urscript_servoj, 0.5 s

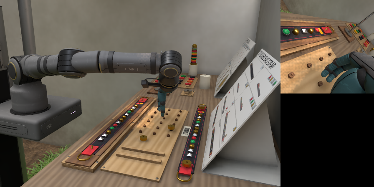R joints 21 77 71 36 -30 93 -94, 575 77 827, 0 1 -100, -31 95 1, 37, tips 13 14 105, 20 63 105, 5 63 105. Torso joints 433. Base. Camera 778 -741 1140, -32 91 -28, 94 33 1
servoj([0.3606, 1.3450, 1.2429, 0.6258, -0.5237, 1.6237, -1.6415])
rq_move(138)
set_thumb([0.013, 0.014, 0.105])
set_index([0.020, 0.063, 0.105])
set_middle([0.005, 0.063, 0.105])
set_torso([0.433])
set_base([0.000, 0.000, 0.0000])

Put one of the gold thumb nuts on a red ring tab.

servoj([0.4211, 1.3650, 1.1843, 0.5082, -0.5007, 1.4467, -1.4097])
rq_move(145)
set_thumb([0.013, 0.016, 0.105])
set_index([0.020, 0.064, 0.105])
set_base([0.000, 0.000, 0.0001])
